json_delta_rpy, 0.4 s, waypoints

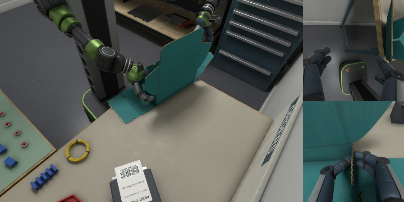R 534 -121 859, 87 0 -49, -1 -100 -3, 0, tips 0 -6 143, 12 8 141, -12 8 141. L 441 289 867, 36 -38 -85, -12 -93 36, 109, tips 0 64 146, 12 -63 147, -12 -63 147. Base. Camera 885 -462 1447, -45 43 -78, 67 74 2

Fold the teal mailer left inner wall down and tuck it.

{"right": {"position": {"x": -0.2, "y": -0.4, "z": -9.2}, "rotation": {"roll": 0.1, "pitch": 0.1, "yaw": -0.1}, "thumb": {"thumb_x": 0.0, "thumb_y": 16.2, "thumb_z": -8.4}, "index": {"index_x": 0.0, "index_y": -14.1, "index_z": -7.0}, "middle": {"middle_x": 0.0, "middle_y": -13.0, "middle_z": -6.2}}, "left": {"position": {"x": 39.8, "y": -8.2, "z": -0.1}, "rotation": {"roll": -0.7, "pitch": -0.1, "yaw": -4.2}, "thumb": {"thumb_x": 0.0, "thumb_y": -0.1, "thumb_z": 0.1}, "index": {"index_x": 0.0, "index_y": -0.2, "index_z": 0.0}, "middle": {"middle_x": 0.0, "middle_y": -0.1, "middle_z": 0.0}}, "base": {"forward": 0.1, "left": -0.2, "turn_left": 0.0}}
